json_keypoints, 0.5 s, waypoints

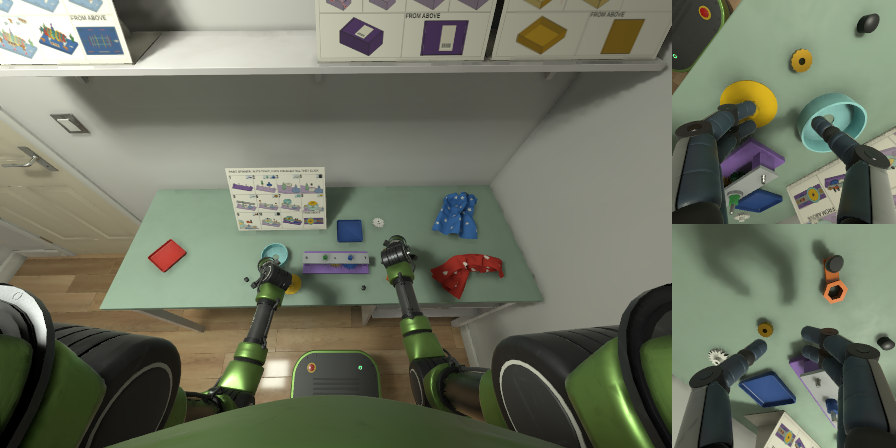R 532 -219 886, 20 0 -98, -89 42 -18, 38, tips 0 -28 145, 12 27 147, -12 27 147. L 452 237 872, 19 2 -98, 70 70 15, 61, tips 0 40 145, 12 -39 147, -12 -39 146. Base. Head 0 57. Camera 101 0 1796, 54 0 -84, 0 -100 0
{"right": {"points": [507.7, -219.1, 1003.7, 557.4, -231.4, 891.4, 506.3, -207.0, 880.9], "thumb": [0.0, -27.7, 145.3], "index": [11.5, 27.0, 146.5], "middle": [-11.5, 27.2, 146.9]}, "left": {"points": [428.7, 235.5, 989.8, 480.2, 265.8, 878.1, 423.4, 209.1, 866.1], "thumb": [0.0, 39.6, 145.4], "index": [11.5, -38.5, 146.7], "middle": [-11.5, -38.7, 146.4]}, "base": [0.0, 0.0, 0.000], "head": [0.001, 1.000]}

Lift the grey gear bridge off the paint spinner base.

{"right": {"points": [507.8, -219.3, 1003.5, 557.6, -231.6, 891.3, 506.4, -207.2, 880.7], "index": [11.5, 27.1, 146.5], "middle": [-11.5, 27.7, 146.8]}, "left": {"points": [497.3, 49.2, 1033.4, 558.5, 45.3, 922.6, 479.0, 34.3, 908.9], "thumb": [0.0, 39.8, 145.4], "index": [11.5, -38.8, 146.8], "middle": [-11.5, -39.0, 146.4]}, "base": [0.1, -0.1, 0.000]}
